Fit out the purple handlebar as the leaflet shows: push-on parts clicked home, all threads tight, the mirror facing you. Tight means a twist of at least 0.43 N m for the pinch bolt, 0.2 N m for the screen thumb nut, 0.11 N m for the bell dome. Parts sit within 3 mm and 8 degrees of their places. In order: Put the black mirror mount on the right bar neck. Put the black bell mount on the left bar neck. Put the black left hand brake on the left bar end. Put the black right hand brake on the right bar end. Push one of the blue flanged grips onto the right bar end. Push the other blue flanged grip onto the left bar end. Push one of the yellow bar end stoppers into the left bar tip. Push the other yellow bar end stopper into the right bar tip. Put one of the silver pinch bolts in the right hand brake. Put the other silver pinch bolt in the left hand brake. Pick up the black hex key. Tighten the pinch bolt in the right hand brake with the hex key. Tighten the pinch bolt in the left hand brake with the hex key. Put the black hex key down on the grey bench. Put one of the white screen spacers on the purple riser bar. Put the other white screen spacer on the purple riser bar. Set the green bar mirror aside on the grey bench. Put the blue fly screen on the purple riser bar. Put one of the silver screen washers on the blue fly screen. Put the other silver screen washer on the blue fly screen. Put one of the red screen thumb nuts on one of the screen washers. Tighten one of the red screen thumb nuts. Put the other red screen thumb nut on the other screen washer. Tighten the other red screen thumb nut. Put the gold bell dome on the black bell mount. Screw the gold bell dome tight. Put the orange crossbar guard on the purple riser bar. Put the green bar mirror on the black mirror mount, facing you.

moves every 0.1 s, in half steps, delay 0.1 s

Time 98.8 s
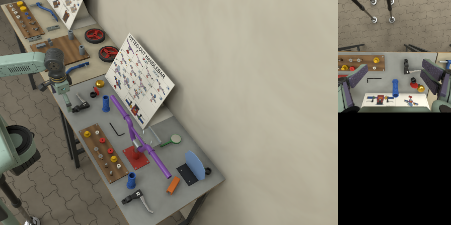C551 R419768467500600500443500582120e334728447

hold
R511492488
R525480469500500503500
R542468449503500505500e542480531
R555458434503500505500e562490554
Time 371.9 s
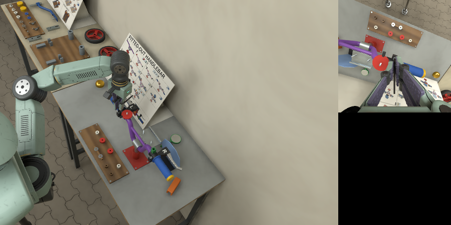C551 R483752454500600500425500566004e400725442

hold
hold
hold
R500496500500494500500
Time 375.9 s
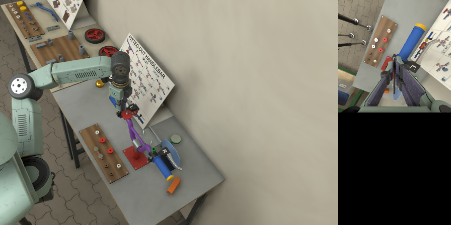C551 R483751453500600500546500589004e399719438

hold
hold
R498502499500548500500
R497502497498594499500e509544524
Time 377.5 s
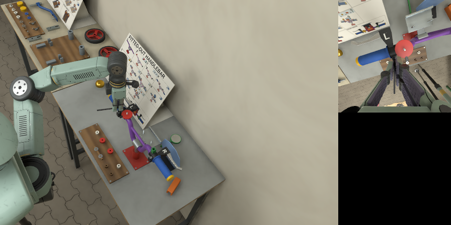C551 R480752453500600500519500402004e398726441

R502500504500612500500e501496498
R503500505500614500500e503500500
R505500504500614500500e504500501
R505500504500612500500e505504504
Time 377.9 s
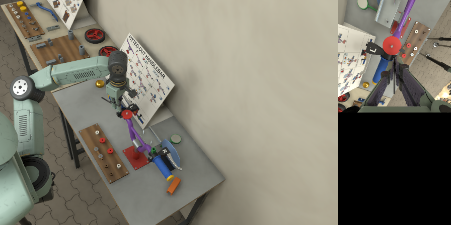C551 R481752454500600500440500420004e398725441

R506500502501612498500e501496498
R506500502501608498500e504502501
R504500501500568500500
R502500501500524500500
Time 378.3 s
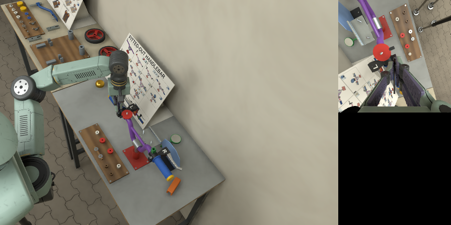C551 R481752455500600500401500489004e399725442

hold
R500500500
hold
R500496500500494500500
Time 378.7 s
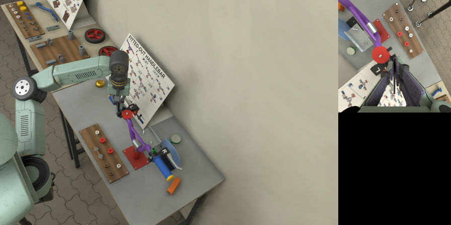C551 R482752455500600500400500500004e400726442

R500492500500482500500
R497490500500446500500
R496494499500410500500
R495498496500392500500e488474484
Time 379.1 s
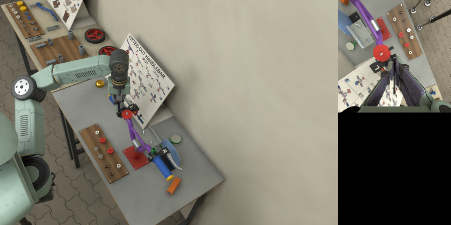C551 R481751455500600500402500481004e399724441

R495500496500388500500e489482488
R495500496500388500500e493494496
R495500496500386500500e496500499
R498500496500384500500e497502500
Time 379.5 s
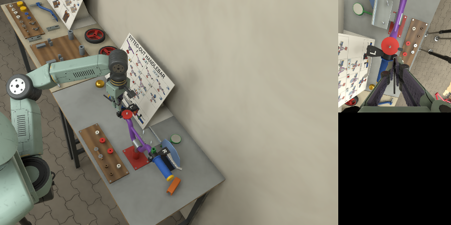C551 R481750454500600500446500416004e397720438

R500500494500386500500e500504503
R501500493500386500500e500504503
R501500496500388500500e502504501
R503500497500388500500e503500500
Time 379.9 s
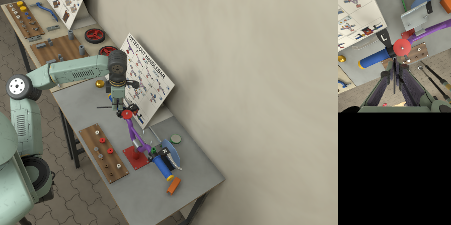C551 R480750453500600500527500404004e397720439

R504500495500388500500e503498500
R504500495500386500500e504500501
R505500497500388500500e503494497
R506500500500388500500e504498501
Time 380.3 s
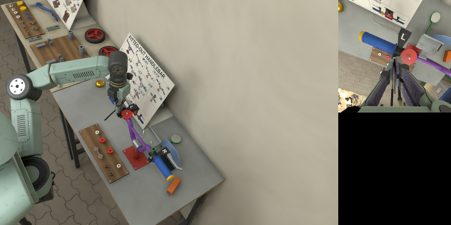C551 R481750452500600500590500456004e397720439

R506500500500386500500e504498501
R506500502500386500500e504500501
R506500502500386500500e507500501
R505500504500386500500e504496498
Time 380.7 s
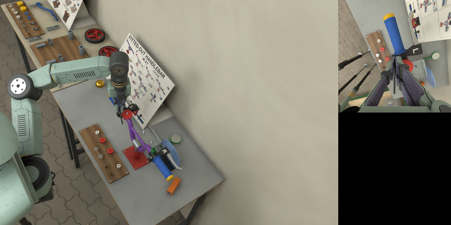C551 R482750452500600500596500527004e398720439

R503500503500396500500e501496498
R502498501500432500500
hold
R500500500
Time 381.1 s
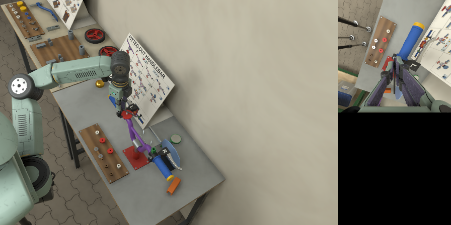C551 R483750453500600500550500587004e399719438

R500502500
R499502502500500500500
R499502502
R500504500
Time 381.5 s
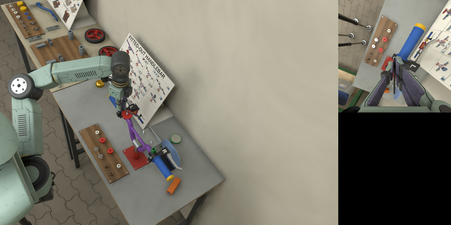C551 R483751453500600500546500589004e399719438

R501506498
R500506500500506500500
R500504500500510500500
hold
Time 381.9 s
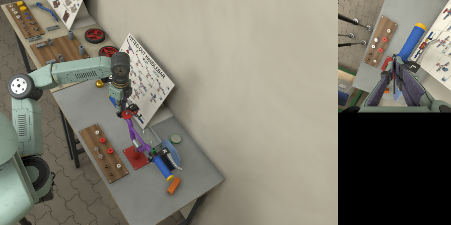C551 R483752453500600500547500588004e399719438

hold
R498502499498550499500
R497502497498598499500
R495502496500614500500
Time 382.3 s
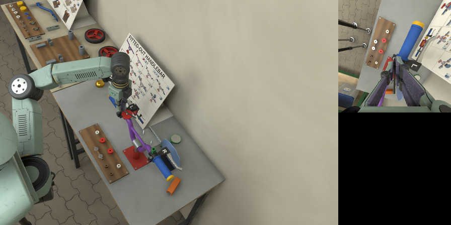C551 R483752453500600500553500585004e399721439

R494502498500618500500e501520508
R496502499500616500500e493496496
R494502500500616500500e493496496
R496500502500616500500e496500499
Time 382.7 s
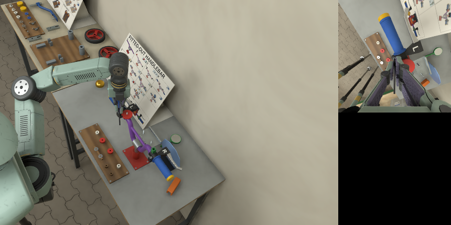C551 R482752452500600500600500505004e399725441

R495500503500620500500e496500499
R496500505500616500500e496504502
R496500505500616500500e497500500
R498500506500618500500e502504501
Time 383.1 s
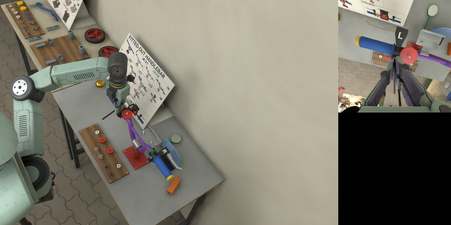C551 R481752452500600500569500428004e398725441

R498500506500620500500e498500499
R500500506500618500500e500498500
R500500506500618500500e502500501
R503500505500618500500e501496498
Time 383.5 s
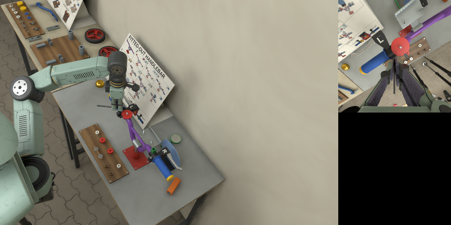C551 R480752453500600500500500400004e398725441

R503500505500616500500e504502501
R505500504501618498500e503498500
R506500502501618498500e503500500
R506500502501618498500e503498500
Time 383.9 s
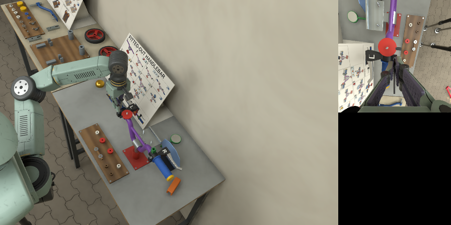C551 R481752455500600500418500443004e399726442

R506500500500610500500e504500501
R504500501500570500500
R503500500500530500500e503498500
hold
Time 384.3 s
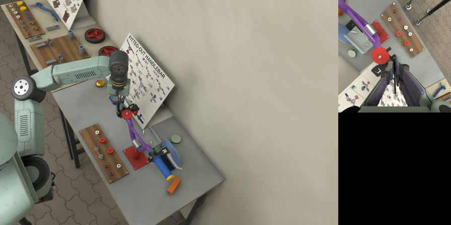C551 R482752455500600500400500509004e399725442

hold
R503500500502514501500
R503500500502522501500
R503502500500520500500
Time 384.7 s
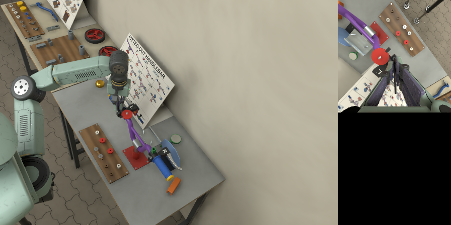C551 R482752455500600500401500514005e399725441

hold
R503502500
hold
R503502500500504500500
R503502500500492500500
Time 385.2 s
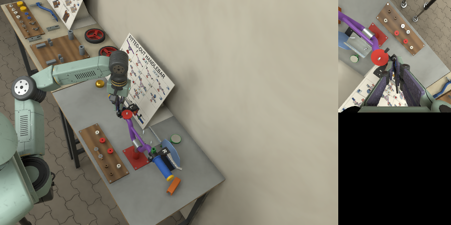C551 R482752455500600500402500520007e399726442

R503502500500478500500
R500502500500470500500
R500502500500468500500
R500500500500478500500
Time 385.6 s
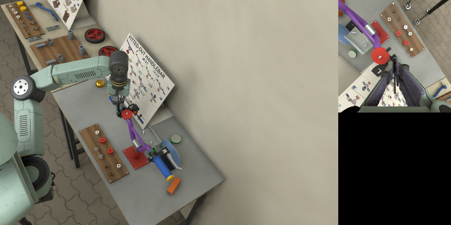C551 R482752455500600500400500505004e399724441

R500500500
R500500500500498500500
hold
hold
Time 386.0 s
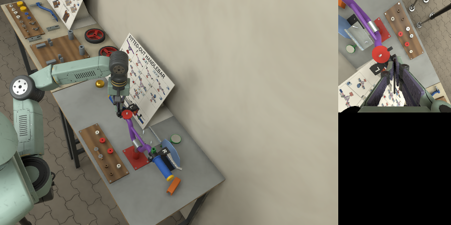C551 R482752455500600500400500495004e398723441

hold
R500498500
R500492500
R500488500
R500482500
R500480500
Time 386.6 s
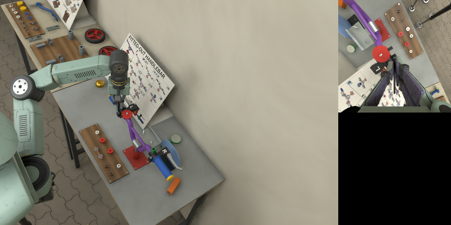C551 R482751455500600500400500495004e399723440

R500482500
R498488499
R488494492
R474504485501496496500
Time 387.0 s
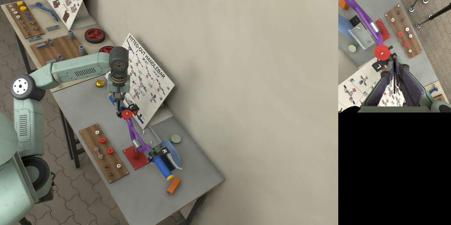C551 R482747455500600500400500495004e400721440

R459532474503484484500
R451564470505474473500
R465588480503468466500
R484600494500464460500
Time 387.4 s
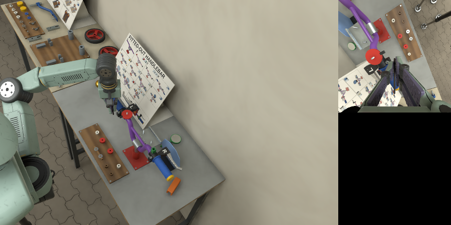C551 R475752451507600503401508488004e385727437

R503602508497464460500e417594480
R512602516495462461500e429596478
R516604522491462462500
R517604526489464464500
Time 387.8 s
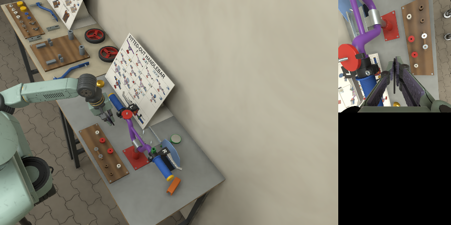C551 R473775451535593509416536460004e366746433

R517602529488468468500
R517596529487472472500
R520576526490480481500
R520556523494488489500
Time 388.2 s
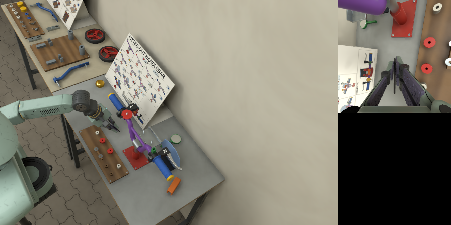C551 R477797456554583512438549439004e359768429

R514538515498494496500
R505526507
R500516500
R500510500
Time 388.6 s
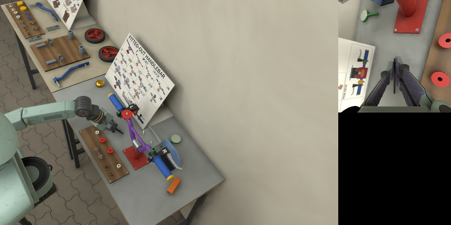C551 R480805460558581513444550434004e360775428

R500506500
hold
hold
hold
R500500500498500499510
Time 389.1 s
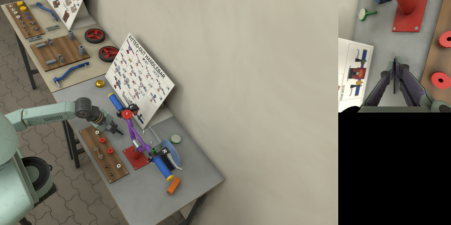C551 R480807460557581513444551434004e359776428

R500500500498500499505
hold
R500500500
hold
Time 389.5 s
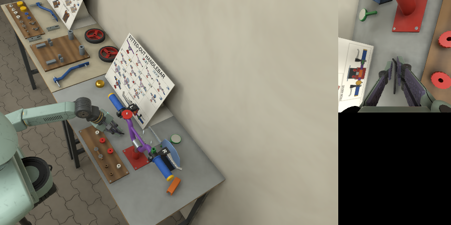C551 R480807460558581513444550434011e359776428

R497496500
R494492500
R491488498
R490486496
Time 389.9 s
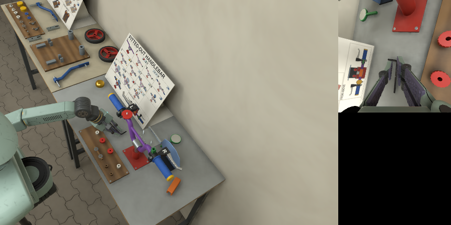C551 R479806460558581513444550434011e359776427

R487480497
R484476497
R489484498
hold
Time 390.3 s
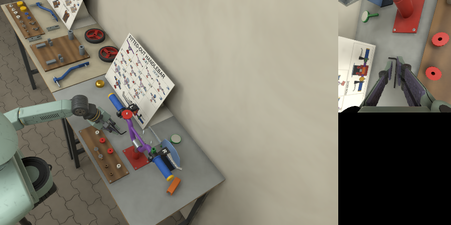C551 R477802459558581513444550434011e357774426

hold
hold
R477496499498502517519
R456492499498506536500
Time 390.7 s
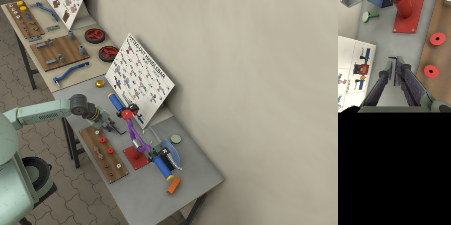C551 R476802459557581512444550434011e357774426

R446488498496512547500
R447490496493514553500
R445490496491514556500
R445490496491512553500
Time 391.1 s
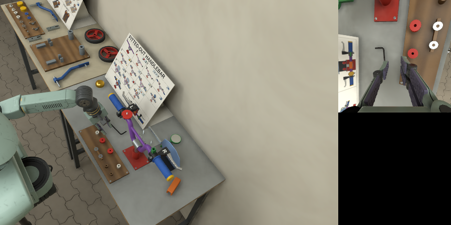C551 R465799458527596506425525438030e361757430

R456502499494510540500
R474514499496506526500
R484516500498504514500
R492510501499502507500
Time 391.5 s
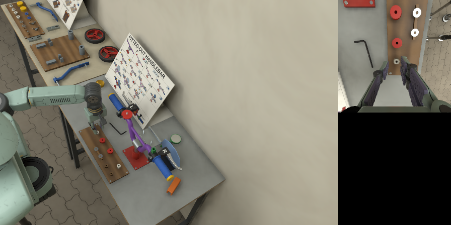C551 R457800458502600501418502442030e368746434

hold
R500500500499500502500
hold
hold
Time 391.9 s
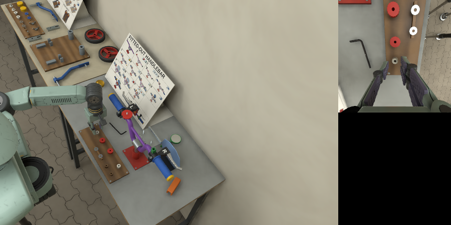C551 R456801458500600500418500443030e369746435

hold
R500512500
R500524500
R500530497
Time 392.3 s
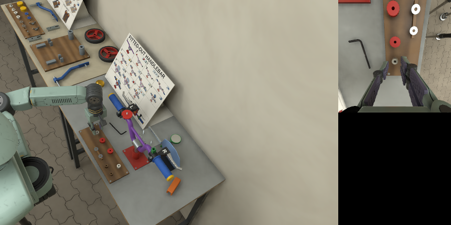C551 R456803458500600500418500443030e369746435

R498528499
R498522499
R500516500
hold
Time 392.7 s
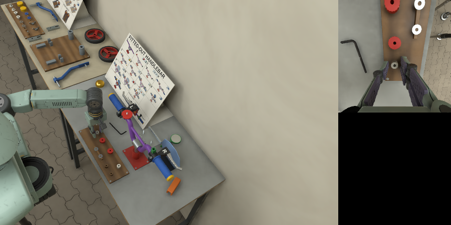C551 R456808457500600500418500443030e368749435

hold
hold
R500500500500500500470
hold
hold
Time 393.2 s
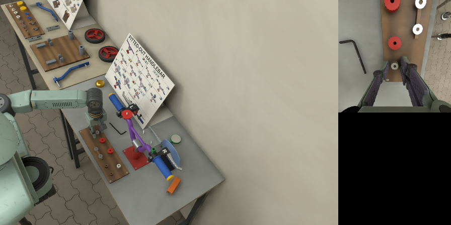C551 R456809457500600500418500443028e368749435

hold
hold
hold
hold
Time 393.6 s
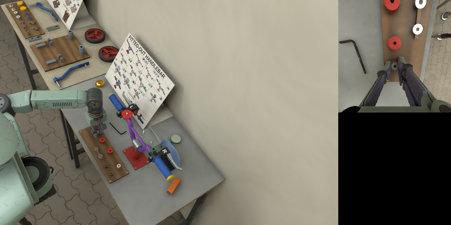C551 R456809457500600500418500443016e368749435

hold
hold
hold
R501470498
R504436498
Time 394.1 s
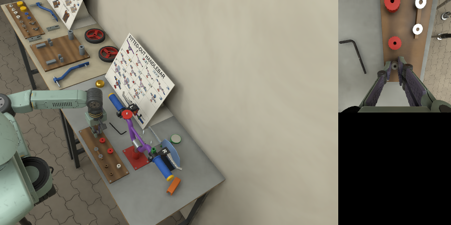C551 R456808457500600500418500443016e368749435

R510406495
R517390493498500499500
R522382490494500498500
R526380488490500496500
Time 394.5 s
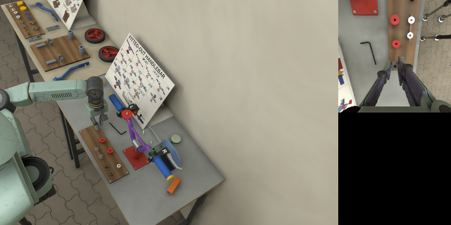C551 R458787456501600500418500443016e370740435

R532378488486500495500
R539384486486500495500
R553390485488500495500
R570402481
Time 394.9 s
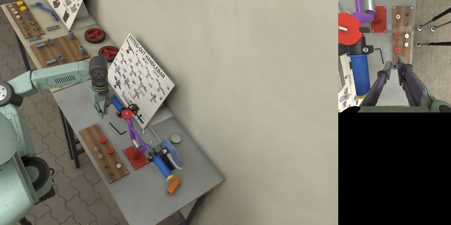C551 R466762454504599490418498443016e379730436

R588422479502500501500
R603440476507500504500e610468520
R615466476512500505500e617478518
R620490478514500505500
